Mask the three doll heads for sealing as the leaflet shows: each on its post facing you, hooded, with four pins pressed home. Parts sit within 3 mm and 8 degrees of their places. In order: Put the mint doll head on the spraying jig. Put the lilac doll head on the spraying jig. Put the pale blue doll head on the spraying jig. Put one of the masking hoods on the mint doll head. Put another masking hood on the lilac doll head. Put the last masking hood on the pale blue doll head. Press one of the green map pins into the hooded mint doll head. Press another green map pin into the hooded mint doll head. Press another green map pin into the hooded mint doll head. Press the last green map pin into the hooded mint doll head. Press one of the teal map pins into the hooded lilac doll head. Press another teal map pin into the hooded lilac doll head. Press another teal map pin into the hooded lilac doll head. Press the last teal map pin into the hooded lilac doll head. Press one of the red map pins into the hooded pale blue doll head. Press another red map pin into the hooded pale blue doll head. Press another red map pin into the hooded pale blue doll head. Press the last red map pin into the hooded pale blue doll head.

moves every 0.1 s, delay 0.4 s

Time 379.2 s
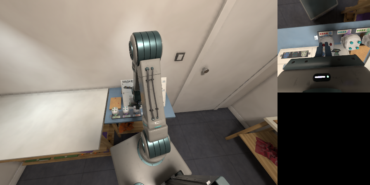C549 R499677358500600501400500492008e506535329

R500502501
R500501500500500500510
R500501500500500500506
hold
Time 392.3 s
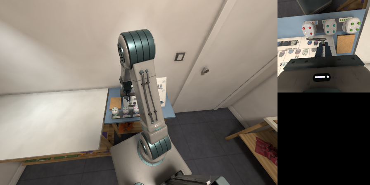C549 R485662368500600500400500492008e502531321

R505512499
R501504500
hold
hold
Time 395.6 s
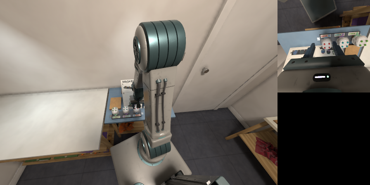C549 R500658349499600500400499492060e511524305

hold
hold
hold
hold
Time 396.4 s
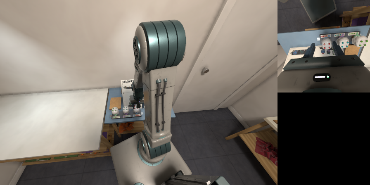C549 R500658350499600500400499492060e511524305

done
